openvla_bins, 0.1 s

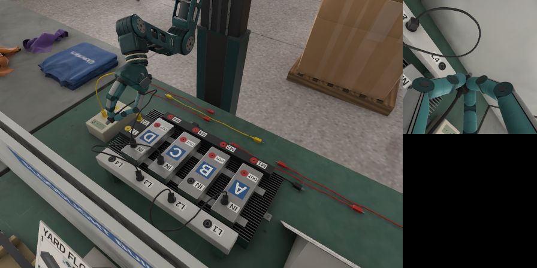R -252 -58 714, -50 86 2, -85 -49 -16, 6, tips 0 -16 151, 3 2 150, -13 7 151. Base. Camera 769, 3 -67 -74

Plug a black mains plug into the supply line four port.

125 129 127 127 144 128 0 128 128 127 128 128 128 128 128 127 128 128 128
